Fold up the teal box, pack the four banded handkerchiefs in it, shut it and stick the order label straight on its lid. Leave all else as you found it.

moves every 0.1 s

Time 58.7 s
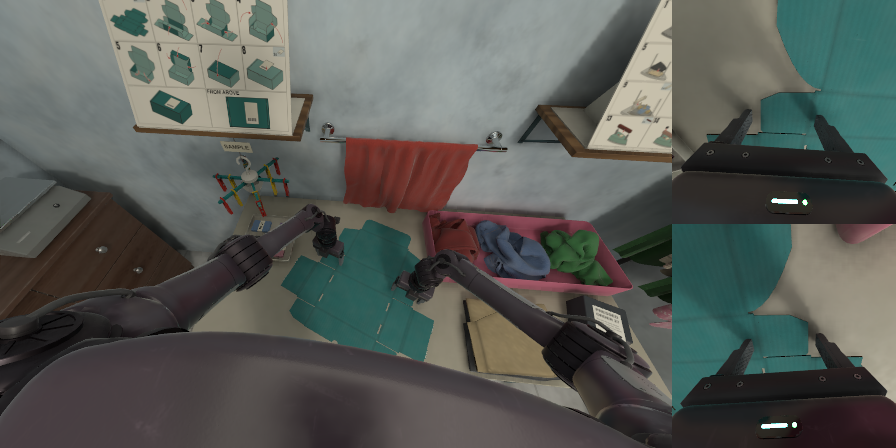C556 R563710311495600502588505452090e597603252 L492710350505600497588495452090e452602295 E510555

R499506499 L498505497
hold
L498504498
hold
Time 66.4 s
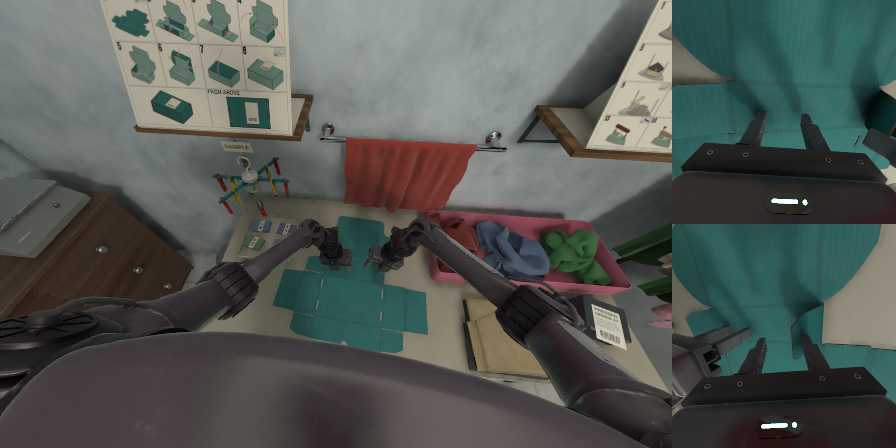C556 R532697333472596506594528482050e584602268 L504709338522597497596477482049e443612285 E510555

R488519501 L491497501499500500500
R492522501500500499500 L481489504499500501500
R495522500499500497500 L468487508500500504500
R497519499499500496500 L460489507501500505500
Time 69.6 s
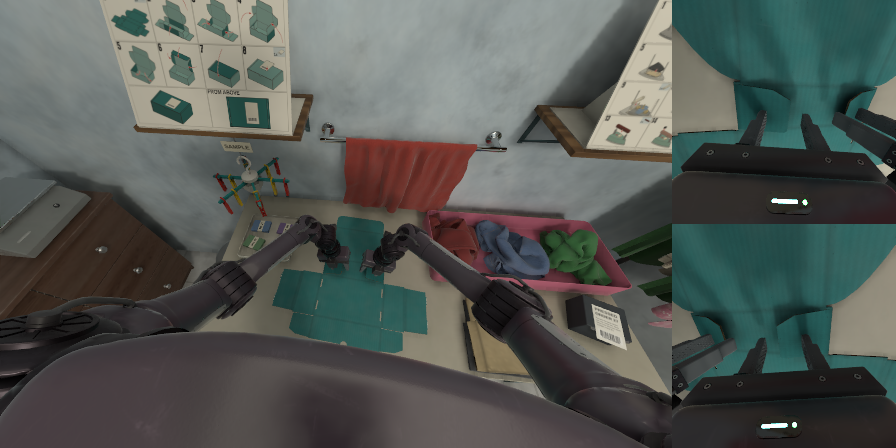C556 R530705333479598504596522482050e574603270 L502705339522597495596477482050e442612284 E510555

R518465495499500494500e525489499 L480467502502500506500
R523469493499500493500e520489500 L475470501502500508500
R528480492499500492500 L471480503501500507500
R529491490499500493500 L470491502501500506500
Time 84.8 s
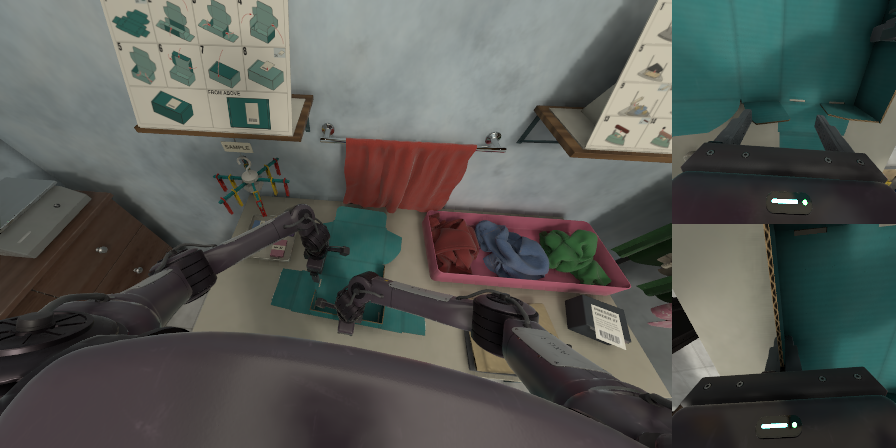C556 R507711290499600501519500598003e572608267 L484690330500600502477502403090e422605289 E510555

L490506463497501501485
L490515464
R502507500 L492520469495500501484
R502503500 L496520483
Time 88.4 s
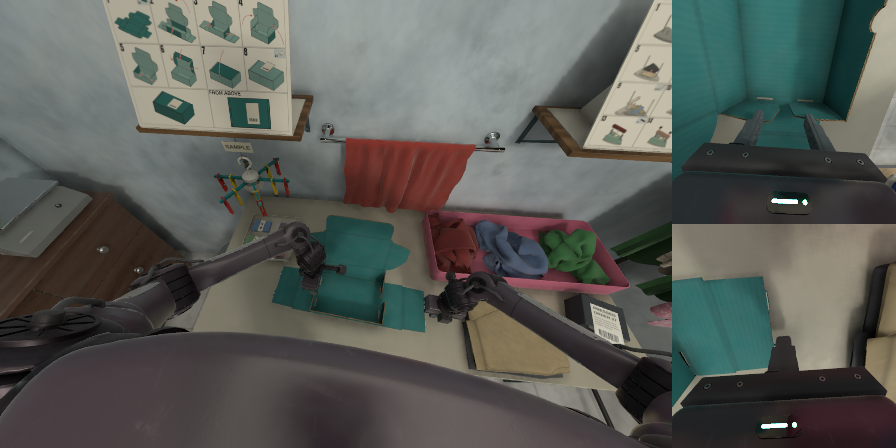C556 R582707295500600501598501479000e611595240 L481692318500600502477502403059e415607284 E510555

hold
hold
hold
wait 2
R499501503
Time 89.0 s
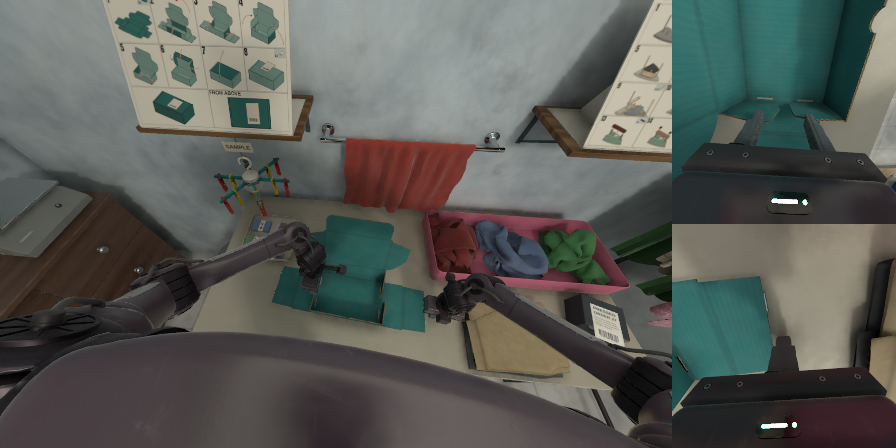C556 R582709295500600501597500477000e611595240 L481692319500600502477502403058e416607284 E510555

R499501504
hold
R499501502
hold
hold
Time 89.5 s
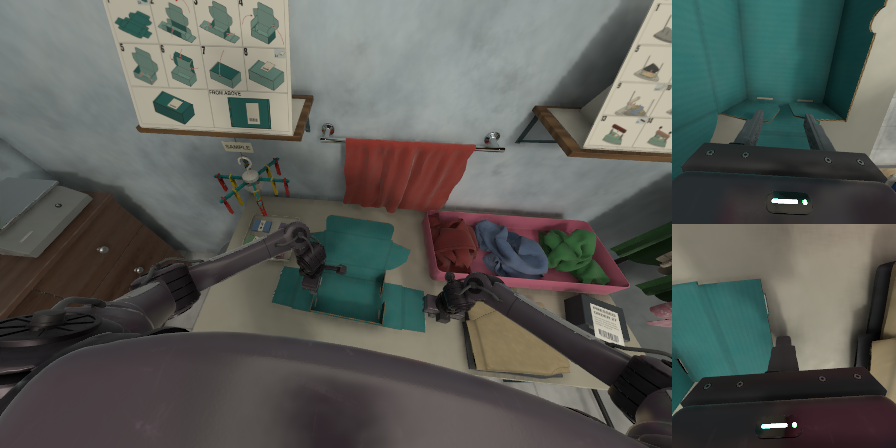C556 R582709295500600501597500477000e610596241 L481692318500600502477502403058e416607284 E510555

L498517499496500500485
L498518498494500501473
L498519498494500501500
L498519499494500500500
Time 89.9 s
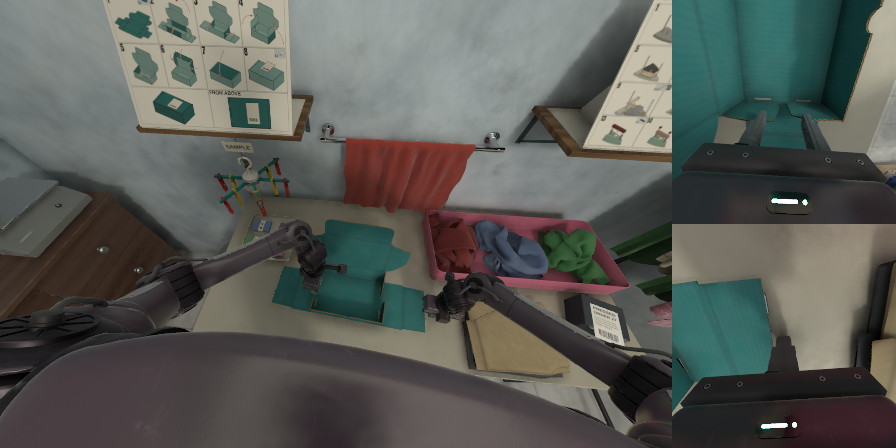C556 R582709295500600501597500477000e610596241 L481694318499600498477498403039e417608285 E510555

L498518499
hold
hold
hold
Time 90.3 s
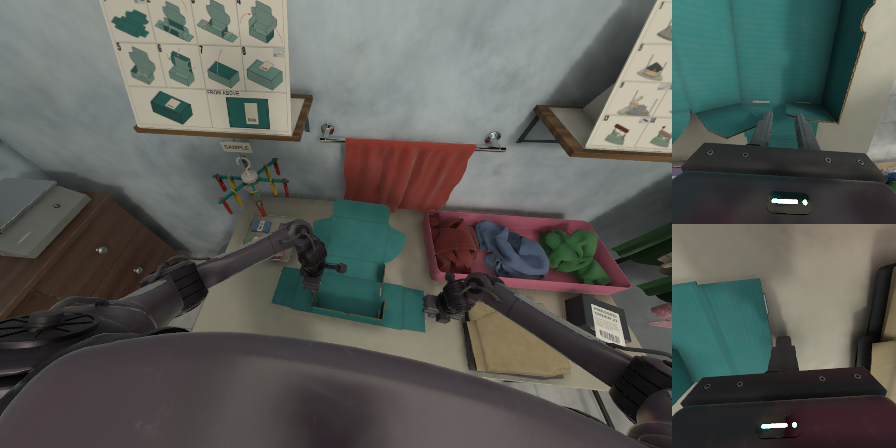C556 R582709294500600501597500477000e610595239 L481695317499600494477494403032e418608284 E510555

R499499499 L497508497
hold
R499497500500498500526
R495481500500490500500
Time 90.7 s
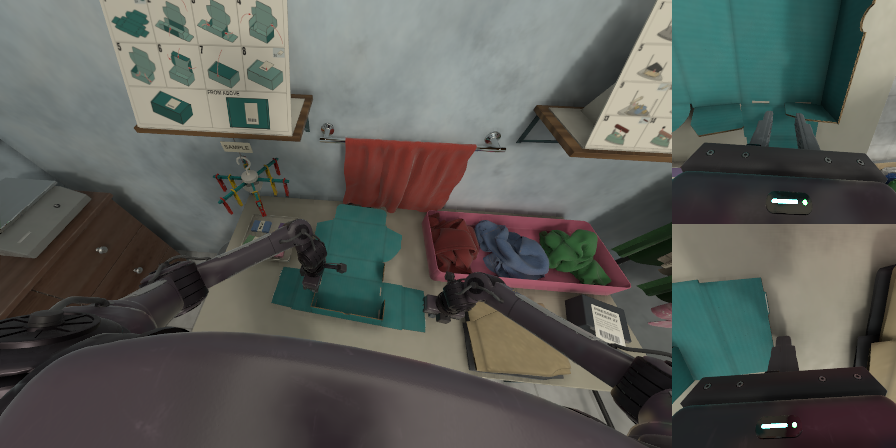C556 R582707294500600500598500480000e611595239 L481695317499600494477494403032e419608284 E510555

R490464500500480500500
R484461498500476500500
R476468497500475500500
R467478495500475500500
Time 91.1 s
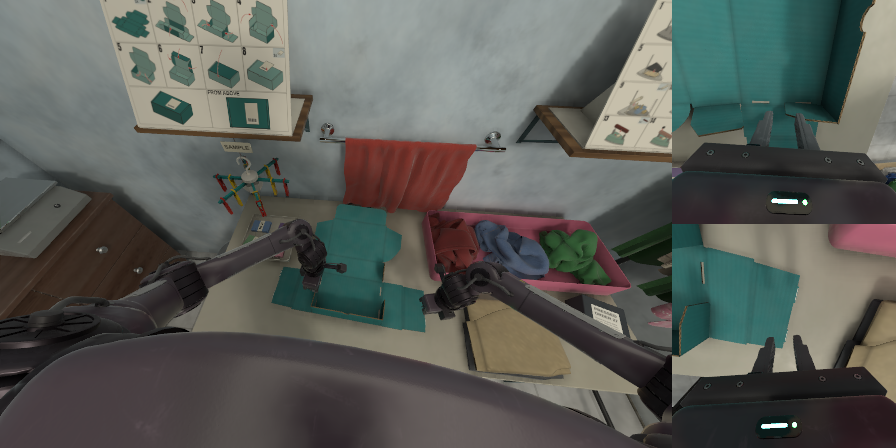C556 R573692294500600501599500516026e615589239 L481695317499600494477494403031e418608284 E510555

R459485494500475500500
R455489494500475499500e489508519
R454491494500475499500
R453492495499475500500
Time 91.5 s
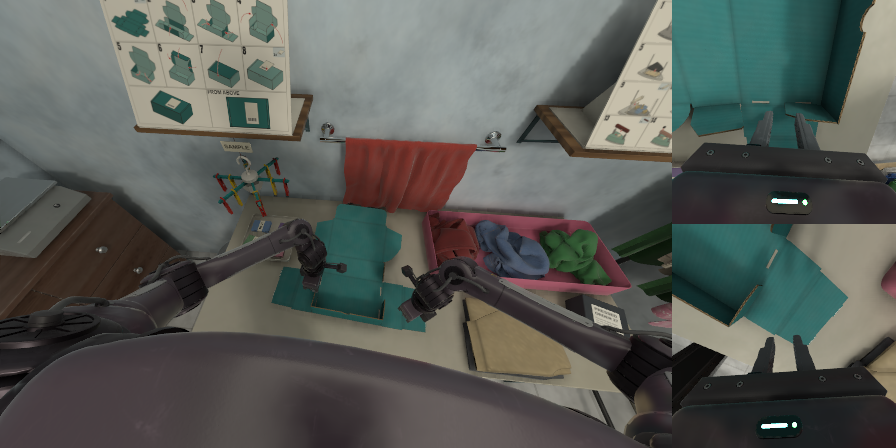C556 R557688291500600501588500548026e611592246 L481695317499600494477494403031e419608284 E510555

R452494496499475500500
R453497498500475500500
R454499499500476500500
R453499501500476500500
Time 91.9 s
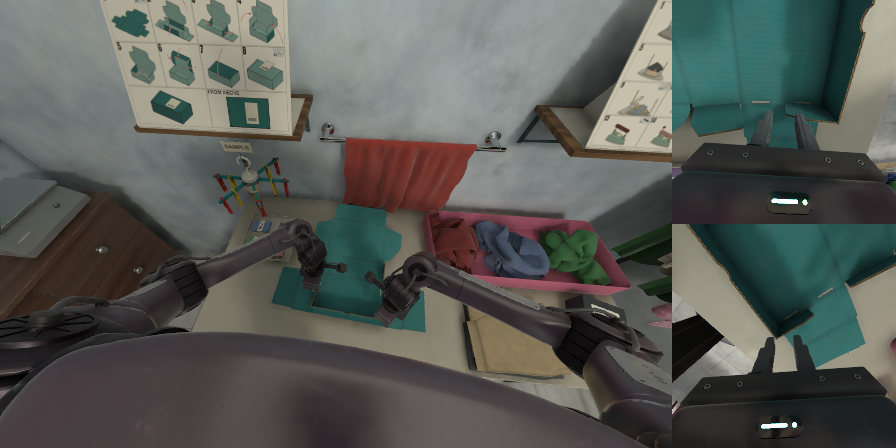C556 R534686291499600500560500580026e600598256 L481695317500600494477494403031e419608284 E510555

R452499502500475500500
R453500501500475500500
R455502501500476500500
R461513502500481500500e466504518
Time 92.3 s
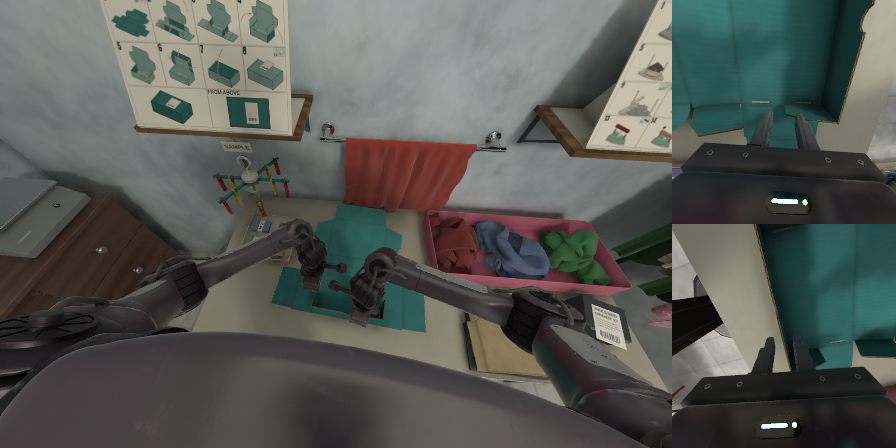C556 R514687292499600500527500596026e585602266 L481695317500600494477494403031e419608284 E510555

R470526501500487500500e471505511
R482538500e478508503
R491544500
R497539500
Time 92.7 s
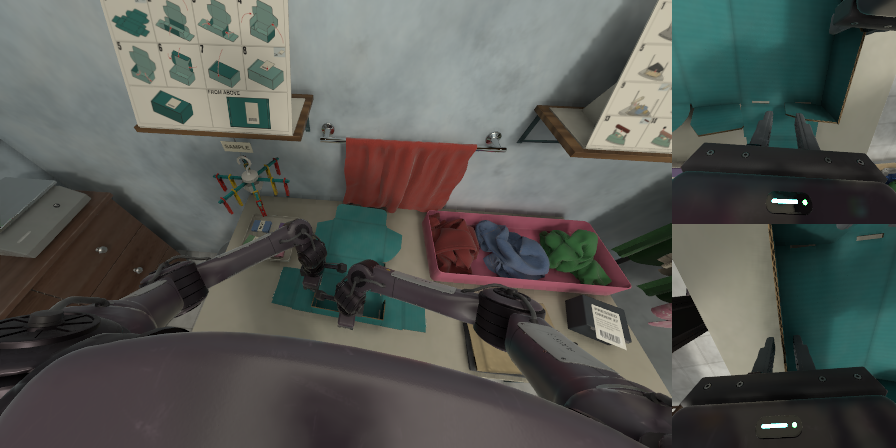C556 R507704292500600499519501598026e574606269 L481695317500600494477494403031e419608284 E510555

R500528499501500501474
R501515499
R501505499500500500500
hold
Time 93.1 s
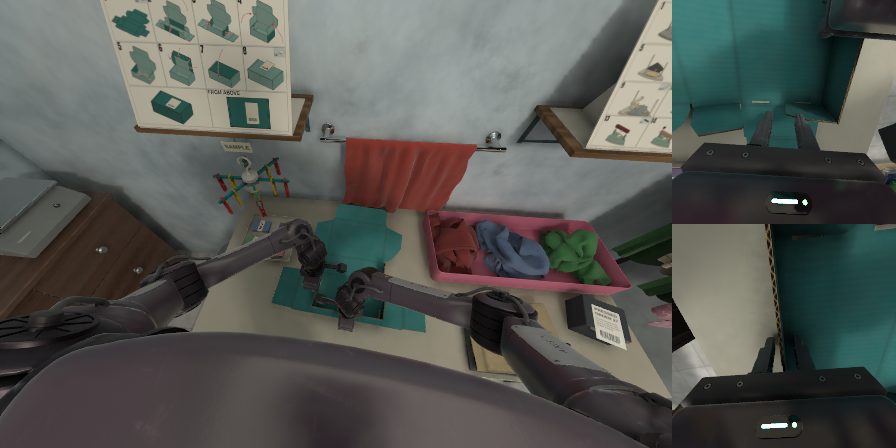C556 R507710292499600500519500598025e572607268 L481695317500600494477494403031e419608284 E510555

hold
hold
hold
hold
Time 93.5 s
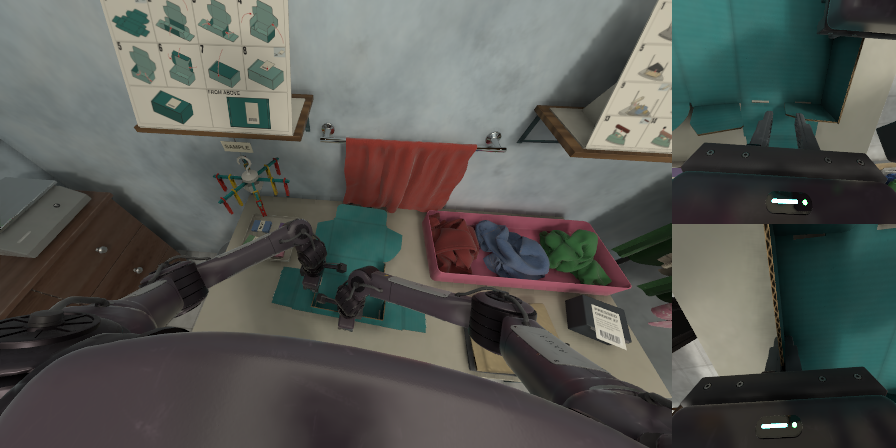C556 R507710292499600498519502598003e572607268 L481695317500600494477494403031e419608284 E510555

R500500501 L498506497
R500503501 L500494497
R500507501 L502480499501500501540e497491510
L503472514503499500540e497480523
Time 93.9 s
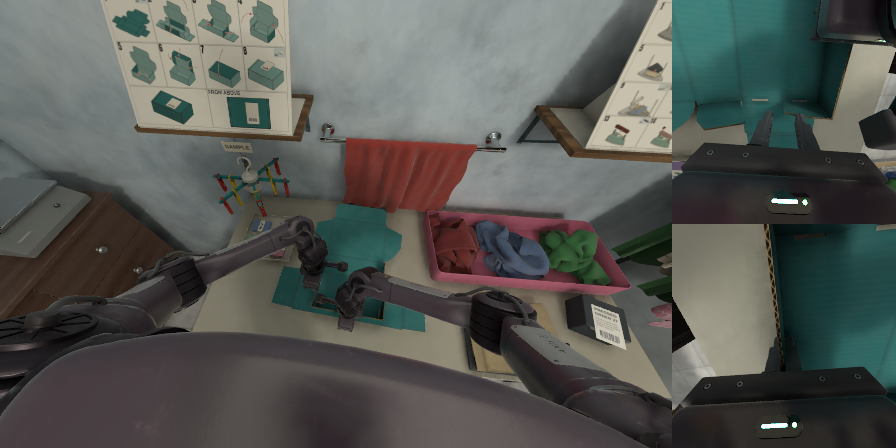C556 R507710292499600500519500598003e572607268 L482690317499600495477495403031e419606286 E510555

L501474530504497500540e499475529
L500485534502497500540e504478526
R501507499 L501495529501498499534e507484519
L501499516501499499500e505492510
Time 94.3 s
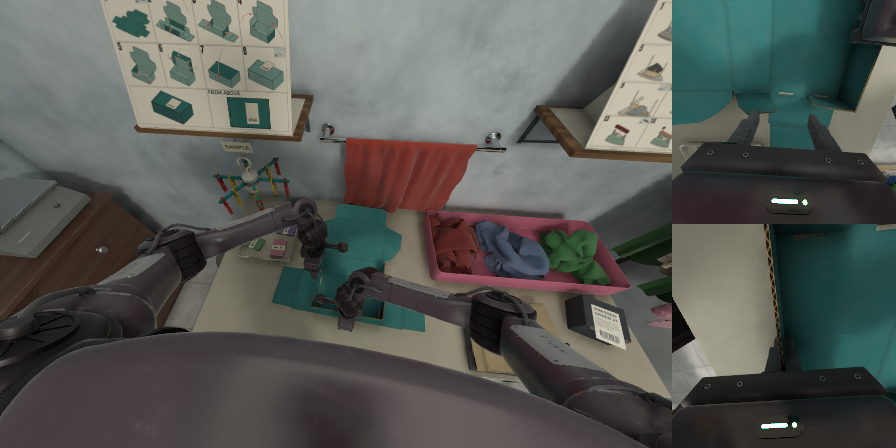C556 R507710292499600500519500598003e572607268 L482684329500600498480498402069e419597296 E510555

L501499504
hold
hold
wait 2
L500500500
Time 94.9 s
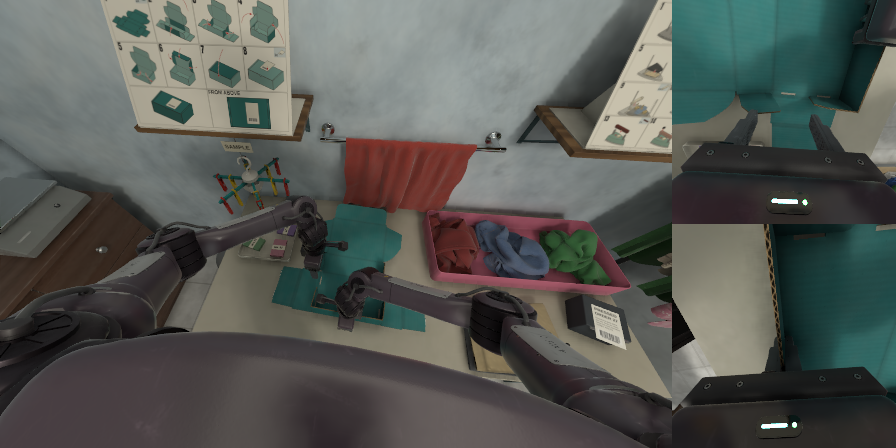C556 R507710292499600500519500598003e572607268 L482684331500600499481499402075e419597297 E510555

hold
L499500501
hold
L500500500
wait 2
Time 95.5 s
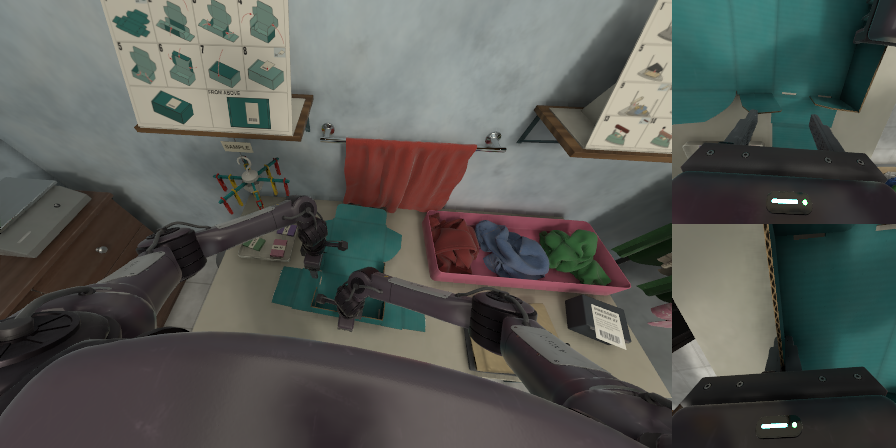C556 R507710292499600500519500598003e572607268 L482684331500600499481499402075e420597297 E510555

R501510499 L503502511500498500515
R501512499 L505504522500496500500
R501511499 L506508524500495500500
L505514519500496500500
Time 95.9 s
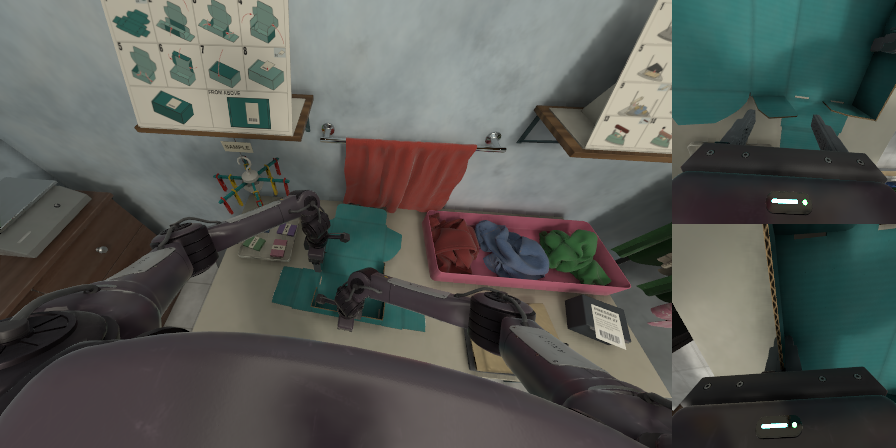C556 R507711292499600500519500598003e571608268 L484687339500600499486499401088e425596300 E510555

L503521510
L501524503
L499521500
L499515499
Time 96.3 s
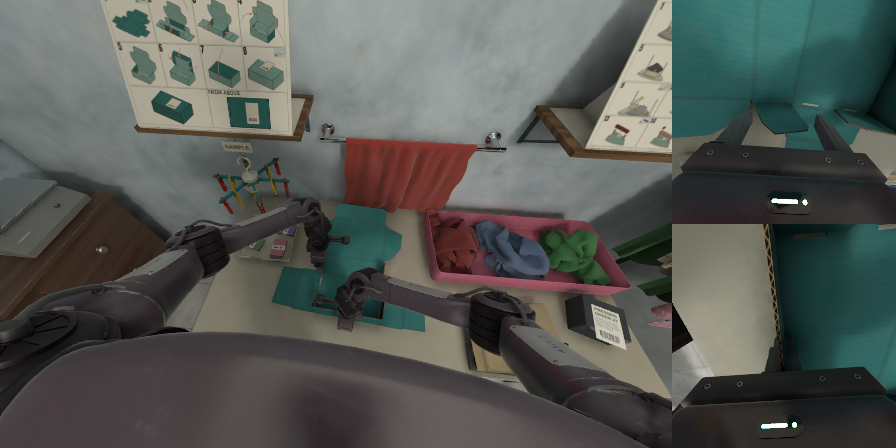C556 R507711292499600500519500598003e571608268 L485696341500600499487499401090e430598299 E510555

L499509495
L499503491
L497496488
L496492484
